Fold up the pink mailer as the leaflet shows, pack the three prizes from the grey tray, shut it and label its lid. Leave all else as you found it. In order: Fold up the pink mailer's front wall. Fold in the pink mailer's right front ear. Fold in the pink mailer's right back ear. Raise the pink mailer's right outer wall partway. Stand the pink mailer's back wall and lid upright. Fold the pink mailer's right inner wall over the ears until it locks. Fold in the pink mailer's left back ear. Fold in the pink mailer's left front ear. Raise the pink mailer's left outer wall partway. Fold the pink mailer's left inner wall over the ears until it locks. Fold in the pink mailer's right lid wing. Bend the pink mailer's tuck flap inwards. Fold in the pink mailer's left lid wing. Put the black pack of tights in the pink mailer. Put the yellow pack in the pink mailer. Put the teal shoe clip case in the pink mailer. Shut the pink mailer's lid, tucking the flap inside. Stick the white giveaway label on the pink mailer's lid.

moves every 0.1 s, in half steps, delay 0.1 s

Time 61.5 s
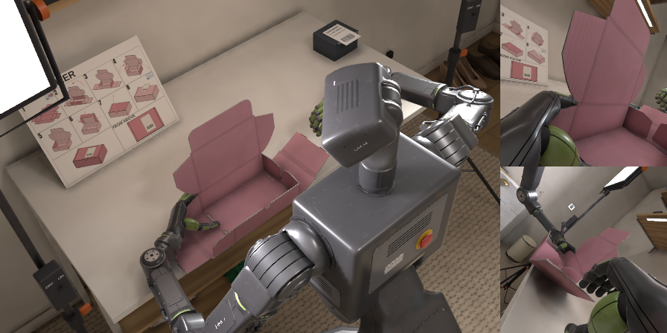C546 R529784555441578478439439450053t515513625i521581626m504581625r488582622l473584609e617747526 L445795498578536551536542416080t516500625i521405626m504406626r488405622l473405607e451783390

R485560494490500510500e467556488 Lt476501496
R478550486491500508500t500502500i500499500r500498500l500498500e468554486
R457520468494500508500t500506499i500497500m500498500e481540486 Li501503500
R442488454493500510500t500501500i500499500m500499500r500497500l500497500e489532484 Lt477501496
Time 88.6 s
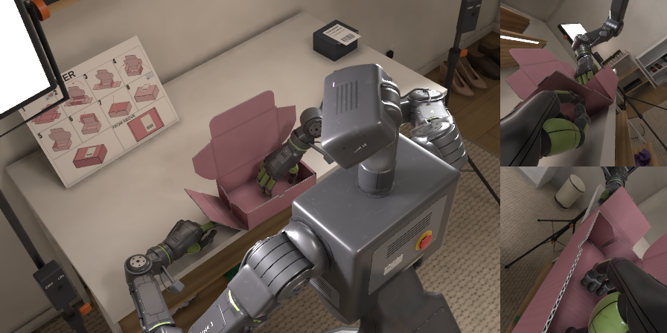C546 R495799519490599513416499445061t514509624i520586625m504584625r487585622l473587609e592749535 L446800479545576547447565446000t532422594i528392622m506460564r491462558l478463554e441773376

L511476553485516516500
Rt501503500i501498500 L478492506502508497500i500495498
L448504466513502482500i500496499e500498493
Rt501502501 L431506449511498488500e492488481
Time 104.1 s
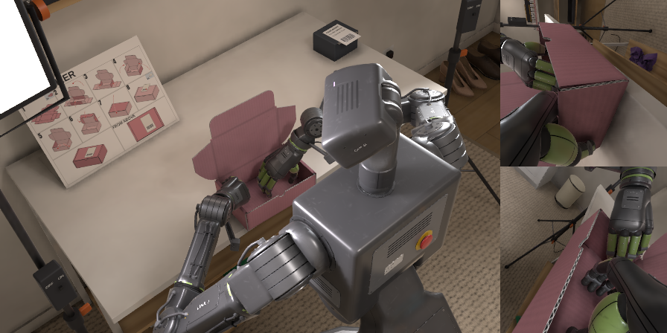C546 R495799519490599513416499445061t513509623i520587625m504584625r487585622l473587609e592750535 L457795505456568559417495444019t515463625i521426625m504431625r487435622l472442610e438772395

L500504500506500492500r501502499
L500504500510500483500t504469483m500513496r501504499l500501500
L502502501513500480500i500516496
L504500501513500480500r500504499
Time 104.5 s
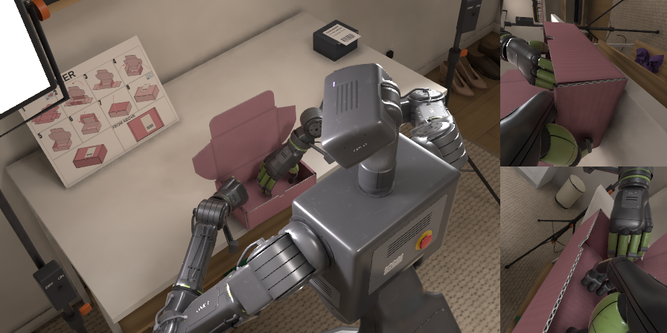C546 R495799519490599513417499445061t513509623i520586625m504584625r487585622l473587609e592749535 L456795505460568561417502444011t514459623i520431624m504433625r488435621l473432609e438772392

L504500501515500479500t506471484i500510497
L504500501515502479500i500508498m501508497l500499500e502498477
L503498500517502478500i500506498
L502498501517502480500r500505498l500502500
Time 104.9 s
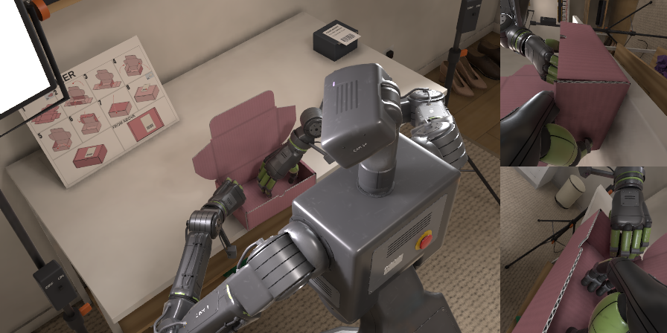C546 R495799519490599513417499445061t513509623i520586625m504584625r487585622l473587609e592749535 L457795505469567567419519444008t513459623i521436624m504435625r488434622l473432609e438772388

L503498502512502487500r500507498
Lt508470484l499504500
Li499504499
Lt509470484r500508497
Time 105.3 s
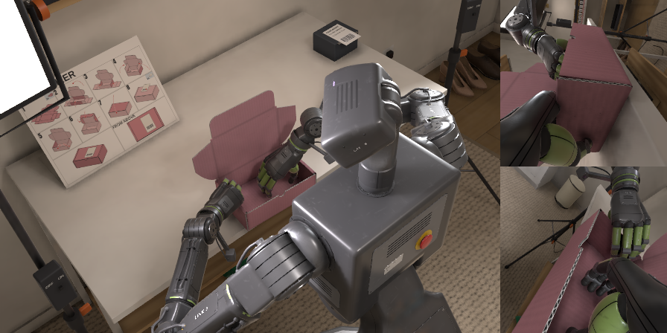C546 R495799519490599513417499445061t513509623i520586625m504584625r487585622l473587609e592749535 L456795505475566571421529445008t513459623i521437623m505435625r488432622l473429610e437771386

L503500502t509473486i500502499m500507496
L505508504508502496500t508479490i500498500m499505497r500507498
L503520502t508483493i500496501m499503498r500506498
L504532501505500496500t508485494i500494501m500502499l498504499
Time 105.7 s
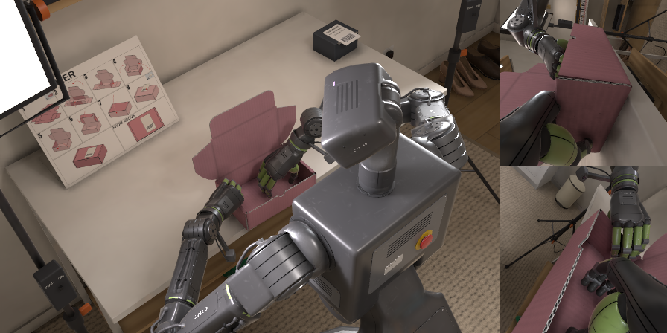C546 R495799519490599513417499445061t513509623i520586625m504584625r487585622l473587609e592749535 L457795505476565572422531446009t513460623i521436623m504435624r487433622l473429610e437770385

L503540500t508488496i500499500m500501500r500504498l498503499
L502542501t504488496r500503499l499502500
Lt504489497i500501500r500502499
Lt504490497l500502500
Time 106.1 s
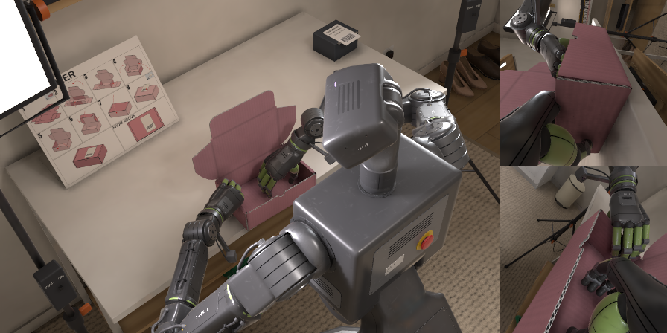C546 R495799519490599514416499445061t513510623i519587625m504584625r487585622l473587609e592749535 L457796505477565572423533445011t511460623i521434624m504435625r487432622l473428609e437770385

Lt505491497i500499500m500501499
Li500499500r500502500l500501500
L502542501t505492498
hold
Li500499500l499500500
hold
L503542502
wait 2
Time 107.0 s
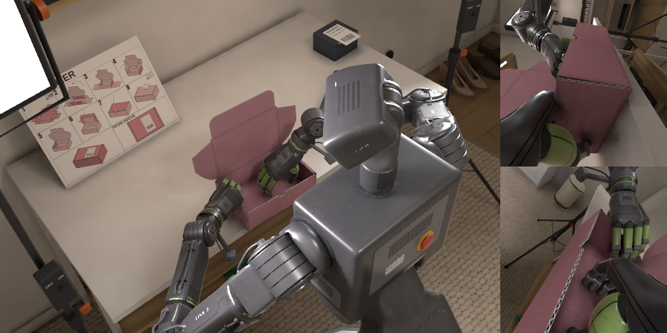C546 R495799519490599514416499445061t513510623i519587625m504584625r487585622l473587609e592749535 L457796505477566572424534445013t511461623i521432624m504434624r487431622l473426609e437771385

L502546501
L502550501t505492498
hold
hold
hold
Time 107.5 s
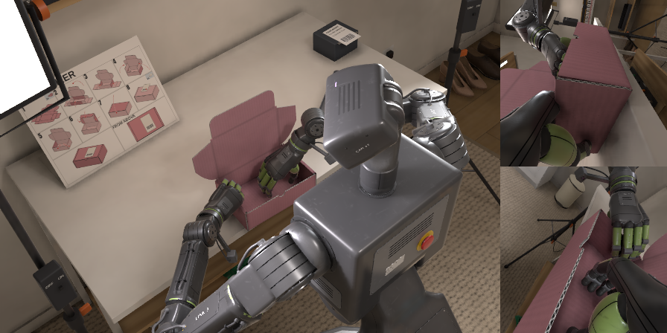C546 R496799519490599514416499445061t513510623i519587625m504584625r487585622l473587609e592749535 L457796505478566572424534445013t511461623i521432624m504434624r487431622l473426609e437770385

L502538501
L502524501
L503512502
L503500502
L503500502m500501500
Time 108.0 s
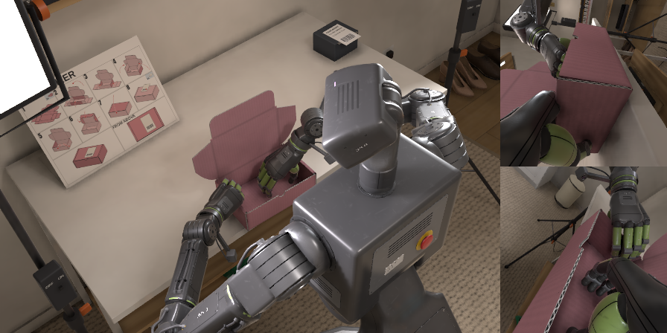C546 R495799519490599513416499445061t513509623i519587625m504584625r487585622l473587609e592749535 L457795505477566571423532445013t511461623i521432624m504434624r487431622l473426609e437770385

hold
Lt502491497
L502504501
hold
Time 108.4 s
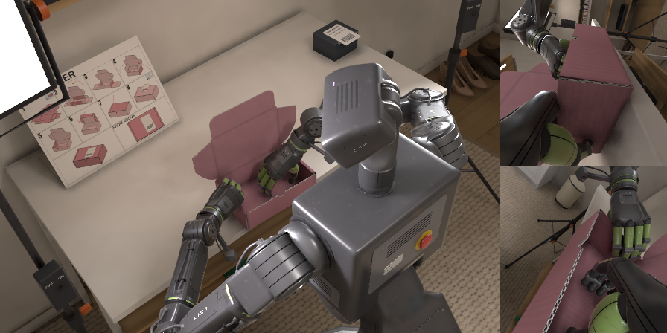C546 R495799519490599513417499445061t513509623i520586625m504584625r487585622l473587609e592749535 L457795505477565573422532446014t513462623i521432624m504434624r487432622l472427609e437770385

L503504502499502502500t501493498
L506502502483504502500t500498499r500501500
L508500499468508503500t500501500i500499500m500499500r500499500l500499500
L508500499460508503500t501503500i500496500m500496500r500496500l500496500
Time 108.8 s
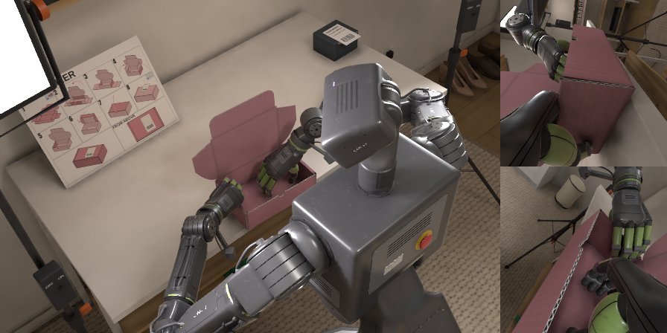C546 R495799519490599513417499445061t513509623i520586625m504584625r487585622l473587609e592749535 L457795505477570567421526445015t512463624i521432624m504435624r487432622l472427609e436770387

L507502498459506502500i500499500m500499500r500498500l500499500
L507506498458504496500i500503500l500503500
L507506498458502493500t501500500i500507500l500505500
L507508498456502492500
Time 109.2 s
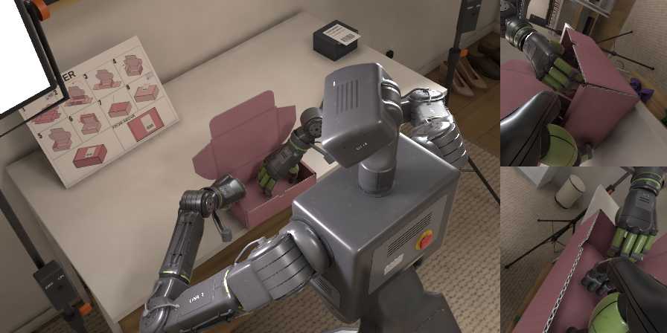C546 R495799519490599513417499445061t513509623i520587625m504584625r487585622l473587609e592749535 L459796503480588543418510443018t513466624i521432624m504433624r487430622l472427609e433766397

L507508498459502492500
L506508499466502492500
L503506500475502494500t503502500i500501501m500503501r500506500l500505500
L501506498485502496500
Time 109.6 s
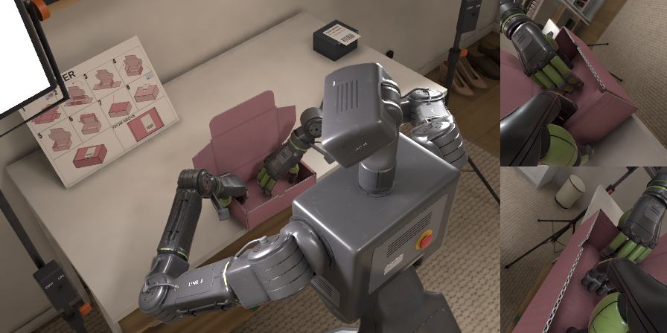C546 R495799519490599513417499445061t513509623i520587625m504584625r487585622l473587609e592749535 L461797502486598517418498443017t513466624i521436624m504433624r487430622l472429609e431762410

Lt502502500i500501501m500504500r500506499l500505500
Lt500502500i500503500m500505500r500506499l500505500
L499502502t500502500i500504500m500505500r500506500l500506500
Li500504500m500505500l500506500
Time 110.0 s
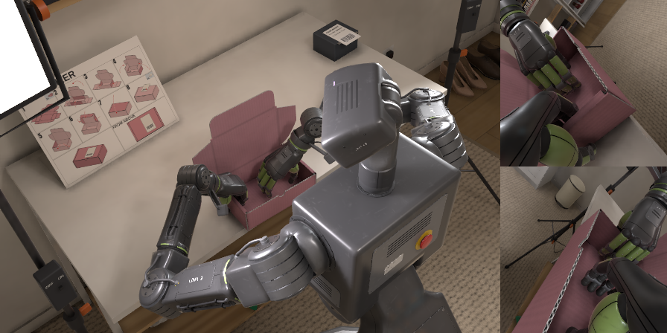C546 R495799519490599513417499445061t513509623i520587625m504584625r487585622l473587609e592749535 L461798501487598513417497444016t515469624i521438625m504439625r487439621l472436609e431761412

Li500499500m500501500r500504500
Lt501491498i500503499m501502499r500502499
Lt502478493i499510496m501505497r501504499l500501500
Lt504468486i499517493m501509495r501505498
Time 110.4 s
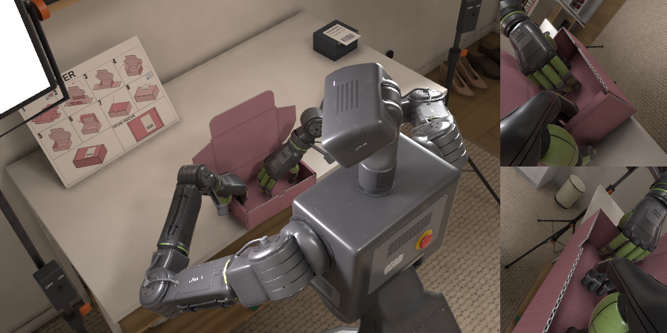C546 R495799519490599513417499445061t513509623i520587625m504584625r487585622l473587609e592749535 L461798501487598513417497444011t516466623i521440625m504440625r487441622l473441609e431761412

Lt504469485i499517493m500510495r501506498
L500500503506500492500i500515494m500509497r501506498l500502500
L499498502509500484500t503472486i500516494m500509497
L498496499510498483500
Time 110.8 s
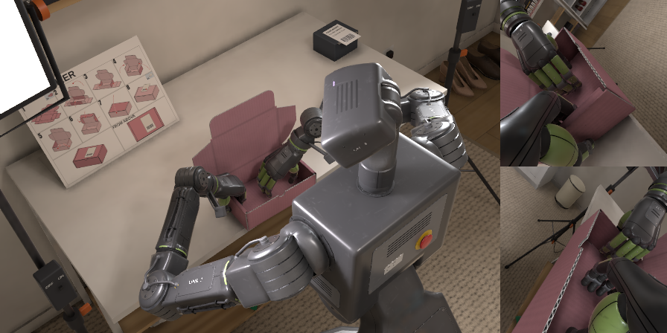C546 R495799519490599513417499445061t513509623i520586625m504584625r487585622l473587609e592749535 L460798501491598515417501444004t516462622i521443624m504443624r488443622l472442610e431762411

L498496499512498484500l501503499
Li498515493r500507497
L499496502504500495500
hold
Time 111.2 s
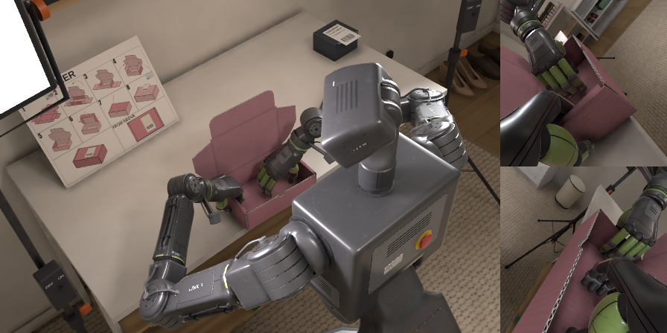C546 R495799519490599513417499445061t513509623i520586625m504584625r487585622l473587609e592749535 L460798501500598521418512444003t516462622i521444624m504443625r488443622l472442610e432764407

hold
L498496503514494505500t503474488i500513494m500507496
L496496505528492509500t502480492i500510496m500506497r501506497
L496496505534492511500t502484494i500507497m500504498r501506498
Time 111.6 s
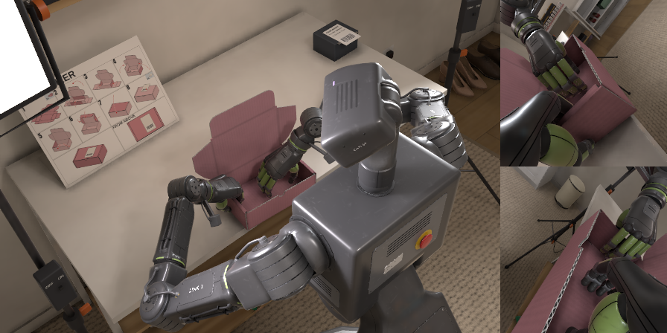C546 R495799519490599513416499445061t514509623i519587625m504584625r487585622l473587609e592749535 L460797501498596527418514444004t516462623i521444624m504443625r487442622l472441610e432764406

L494496505536490512500t501487495i499505498m501503498
L492496507536490512500t500489496i499503499r501506498
L491498506536490512500t499490497i500501500m500502499
L490498507537490510500t498490497l502506498
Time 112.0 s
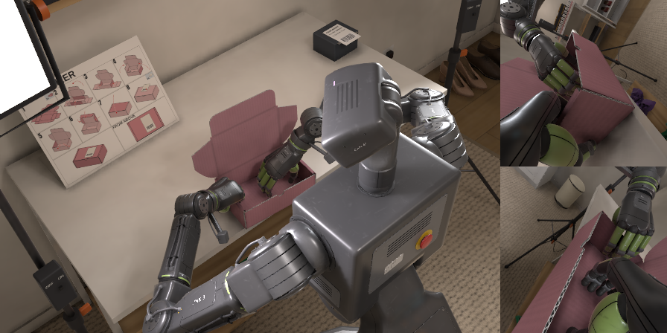C546 R495799519490599513416499445060t513509623i519586625m504584625r487585622l473587609e592749535 L460797503488586549419520445006t518465623i521445624m504443625r488441623l472438610e434768396

L488498506537490510500t497490497i500499500m500501500r500507497l501506498
L488498506539490511500t497490497l501506498
L491500506537490510500t497491497i500501499m501500500r500507497l500506498
L490508503525492503500l499505499
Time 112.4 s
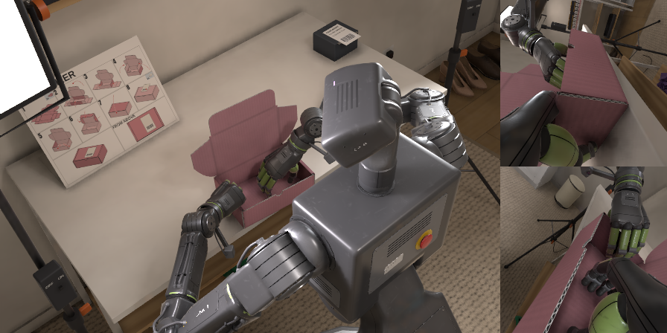C546 R495799519490599513416499445060t512510623i519587625m504584625r487585622l473587609e592749535 L458796505479571568420527446009t517467624i521444624m504443625r487440623l475436610e438771388

L490520500514494498500t499489497m500502499r501505498l497504499
L490528500
L491536498507498500500
L491536498l497505499
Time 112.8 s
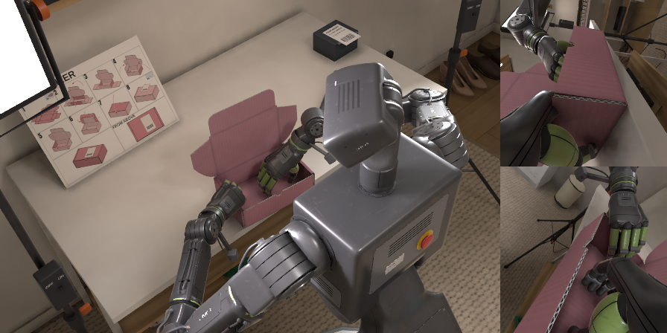C546 R495799519490599514417499445059t511511623i519587625m504584625r487585622l473587609e592749535 L458796506477567571422532446009t516468624i521445623m504443625r488440623l476435610e440773386

Ll497505499
Lr500506498l497505499
Ll496504499
L493534500506504505500t500492498m500501499r500505498l498503499
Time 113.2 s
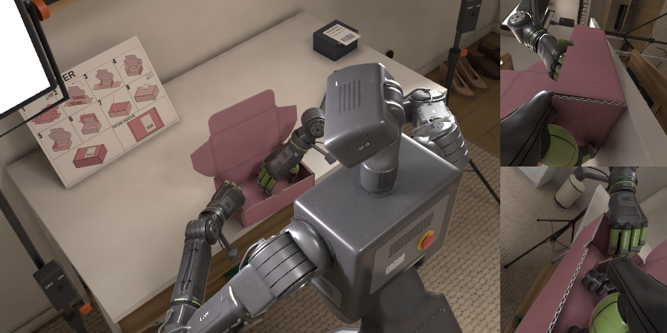C546 R496799519489599514416499445059t511512623i519588625m504584625r487585622l473587609e592750535 L458796505477567570423532444008t516467624i521445623m504443625r488439623l476434610e440773386

L490528503504506511500t500497499m500501500r500502499l499501500
L491522506501508516500t500501500i500499500m500499500r500499500l500499500
L490516510498508519500t500504500i500497500m500497500r500497500l500497500
L490510513496506519500t500504500i500496500m500497500r500497500l500496500
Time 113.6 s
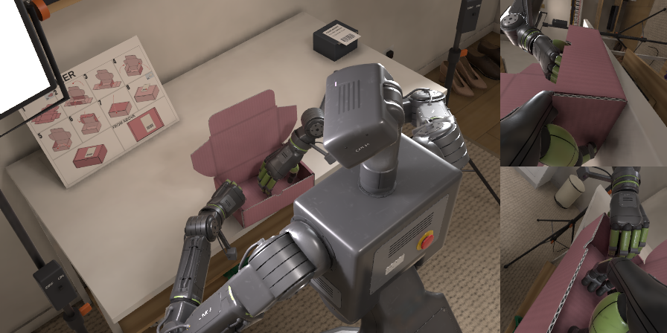C546 R495799519490599514417499445059t511511623i519587625m504584625r487585622l473587609e592750535 L457796506474568569420525446010t516468624i521444623m504441625r488437623l476433610e440773387

L492506511493506520500t500502500l500497500
R507518500498500496500t504503501i502497501m500498500r500497500l500497500 L494502508492506517500t499496500i500499502m500504500r500509498l497501500
R506476505498508496500t504508501i502495501m500496500 L496502505494502511500i500499502l497501500
R506424505500516497500t504514500i501491501m500495500r500497500l500497500 Li500501501m499500500r500509498l498502500
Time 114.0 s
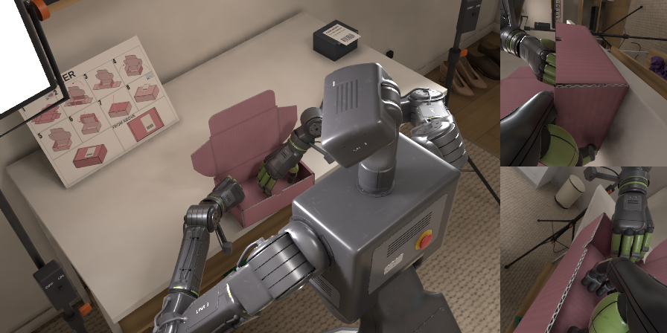C546 R496799519491599513416499446058t513512624i520587625m504583625r487583622l473585609e593749535 L456795508468568566416511447013t516468624i521440625m504440625r488439623l474431610e438772392

R510382500500514500500t502521497i500488499m500493499 Lt500497500i500504500m500498500r500500499l499504500
R524382495497510498500t500495500i500499500m501500500 Lt500501500i500505500l500505500
R530418500491516498500m500502500 Li500505500l500506500
R520468503491512498500 Li500505500l500506500
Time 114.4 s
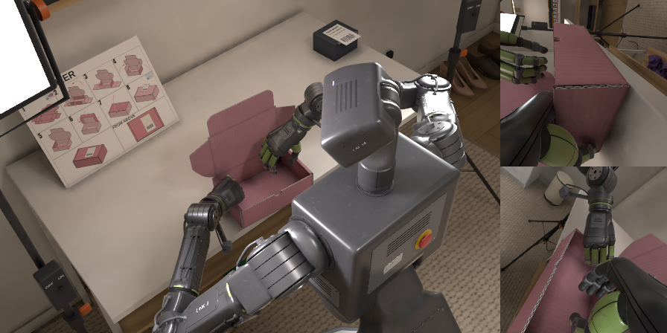C546 R499776519493599512411499455041t515522623i521577625m504578625r487581622l473583609e595741538 L455795508467568566416510447011t515468624i521444626m504440625r488441621l472436610e438772392

Lt500493498i500503498m500502499l500509500
R500504500 Lt502482494i499508496m500505498r500501500
Lt503473490i499512494m500507497r500503499
R504498501498502499500 Lt503473489i499513494l501504499
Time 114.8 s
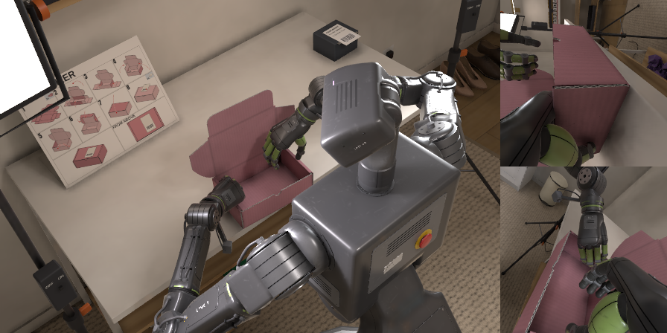C546 R501774520494599509409499459052t515513624i521580626m504580625r487581622l473583609e597739538 L455795508467568566416510447006t515466623i521446625m504443624r488442621l472443610e438772392

R522484507491516498500 Li499514494
R541470518482534497500 L498500499m500504499l501504499
R545468536472546494500 L486500502500498500500
R535474553466550492500 L468502506501496498500m500504498
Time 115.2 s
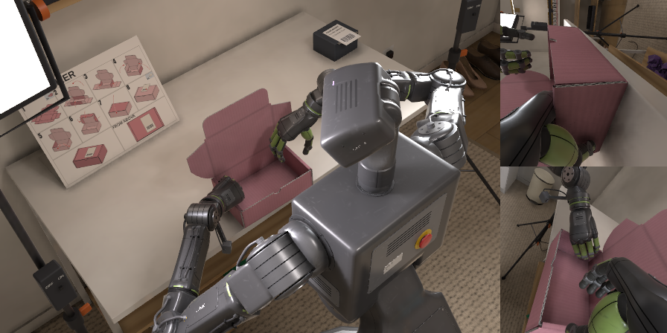C546 R507769522497600500403497475052t515513624i521580626m504580625r487581622l473583609e603737537 L455795508467568566416510447004t516464623i522446625m504444624r487443621l472444610e438772392

R512484568458548496500 L453502510501492498500i498515493
R488492580453544503500 L444502511500490500500
R467500588451540509500 L443502513500492500500
R456506587449536512500 L444502511500492500500
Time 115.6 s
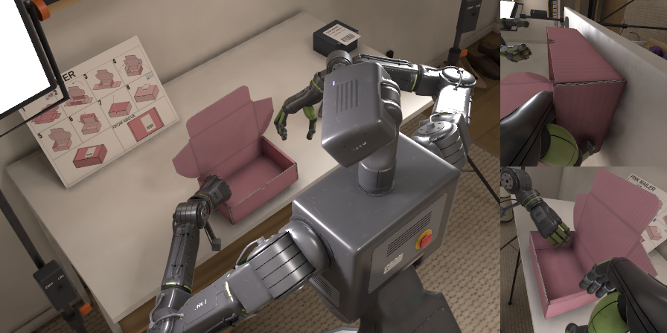C546 R507765537493595469401496512052t515513624i521580626m504580625r487581622l473583609e608735536 L444795510463568564419510442004t516464623i522446625m504445624r488444621l472445610e436770393

R456508582449536512500 L450502510500492500500
R466508577450538513500 L460502507500494500500
R486508559457536511500 L478502503501496498500
R501508538467528508500e506508495
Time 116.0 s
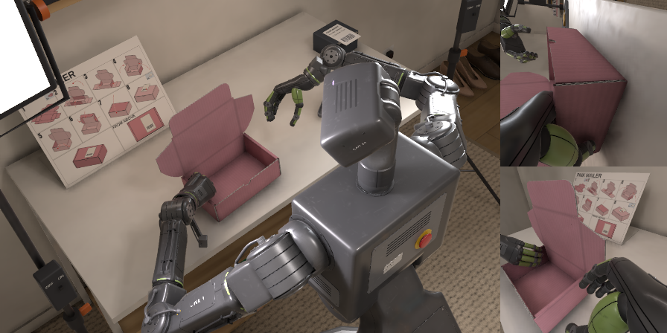C546 R498766554472575440408497540052t515513624i521580626m504580625r487581622l473583609e599741537 L434795512460568562422510438004t516464623i522446625m504445624r488444621l472445610e434767395

R507504518482516504500 Lt501476490l502502499
hold
hold
hold
hold
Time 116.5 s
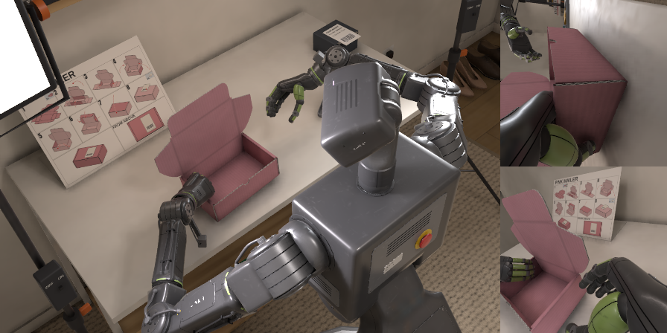C546 R498766557464567435413500549052t515513624i521580626m504580625r487581622l473583609e600742536 L434795512460568562422511438004t516464623i522446625m504445624r488444621l473445610e434767395

hold
L502502497
R502498497 L502502494
hold
hold
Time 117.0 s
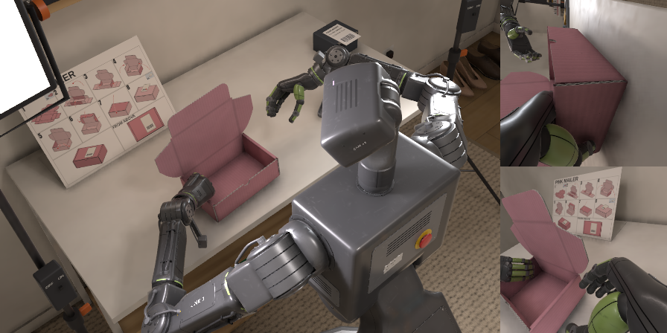C546 R499765557464567435413500549052t515513624i521580626m504580625r487581622l473583609e600742536 L434795512460568562422511438004t516464623i522446625m504445624r488444621l473445610e434767395

hold
B500499500
B499493503
B499483508
B498470514
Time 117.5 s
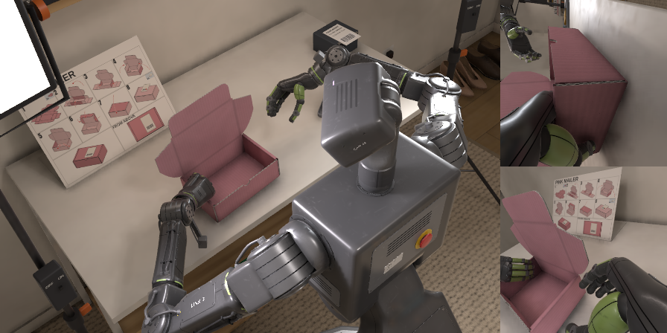C546 R499765557464567435413501549052t515513624i521580626m504580625r487581622l473583609e601742537 L434795512460568562422511438004t515464623i522446625m504445624r488444621l472444610e435767395

B497459519
B496451522
B496446524
R501502498 B497444525
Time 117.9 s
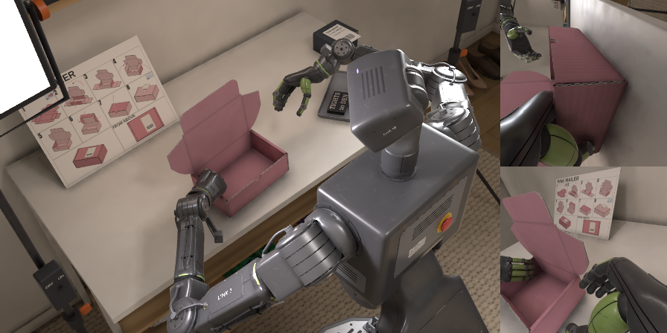C546 R505765565467567433410500544052t515513624i521580626m504580625r487581622l473583609e608742549 L443795516457568559426510434004t515464623i522446625m504445624r488444621l472444610e450767398

B497445525
B497449523
B497457520
B497466516
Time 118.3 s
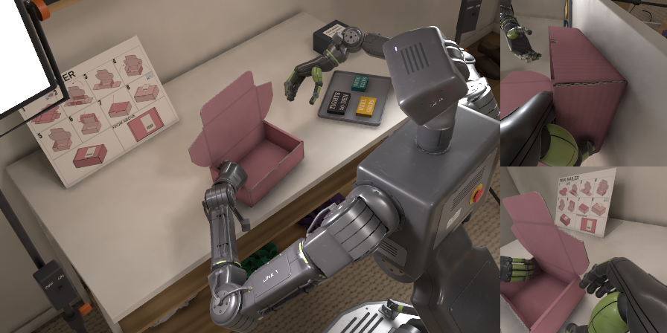C546 R515766576472567431407500537052t515513624i521580626m504580625r487581622l473583609e618742568 L457795523452568556431510428004t515464623i522446625m504445624r488444621l472444610e471767406

B498478511
B499490505
hold
hold
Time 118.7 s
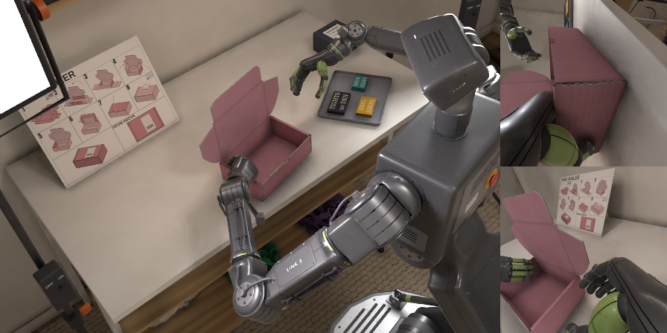C546 R518766581475567430406500534052t515513624i521580626m504580625r487581622l473583609e621742577 L462795526450568554434510426004t515464623i522446625m504445624r488444621l472444610e481767409

hold
Lt501476490i498514494m501504498r501502499l500503499
hold
hold
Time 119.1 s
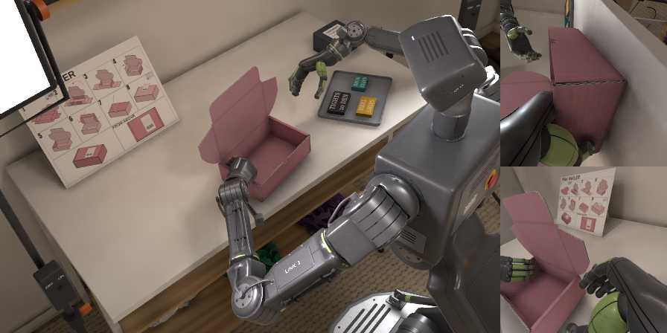C546 R518765580475567430406500534052t515513624i521580626m504580625r487581622l473583609e621742577 L462795525450568554434510426004t515464623i522446625m504445624r488444621l472444610e481767409

hold
R496502499500498500500 L501508498
R489502502500496500500 L501516498
R484504501500494500500 L501524498
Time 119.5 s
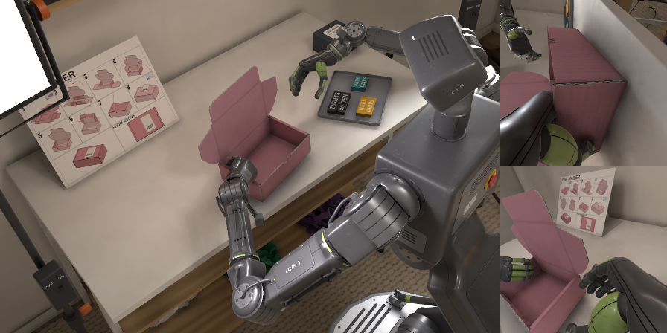C546 R517765581475567430406500533052t515513624i521580626m504580625r487581622l473583609e620742577 L462795525450568554434511426004t515464623i522446625m505445623r488444620l472445609e481767409

R484504501500494500500 L501530498t501476490r500501500l502504499
L501530498
Lt504475489i498513494l502503499
hold
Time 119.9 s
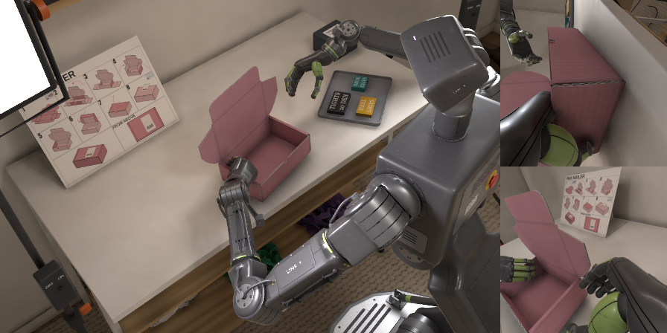C546 R515766581478567429405500530052t515513624i521580626m504580625r487581622l473583609e616743577 L462796525450567555434511426004t514464623i522446625m505445623r488444621l471445610e481768409

hold
hold
R497504500
R495504504
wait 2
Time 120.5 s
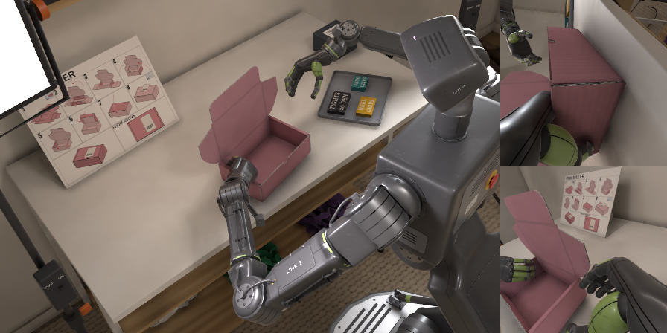C546 R515766581478567429405500530052t515513624i521580626m504580625r487581622l473583609e616743577 L462796525450568554434511426004t514464623i520446625m505445623r488444621l471445610e481768409

R499504502
hold
hold
L501528498495500504500
L502528501490500507500
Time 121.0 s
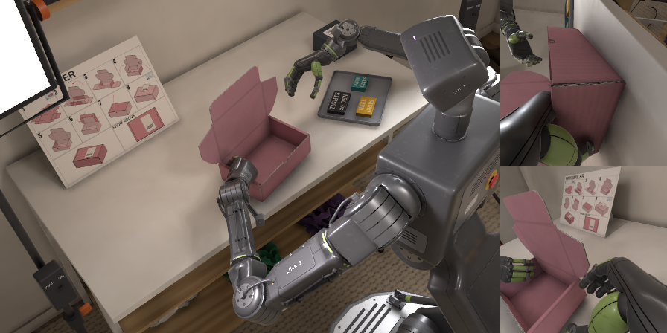C546 R515766581478567429405500530052t515513624i521580626m504580625r487581622l473583609e615743577 L462796525450568554434511426004t514464623i520446625m505445623r488444621l471445610e481768409

L502528501488502509500
L500528500490502510500
L500528500492500507500
hold
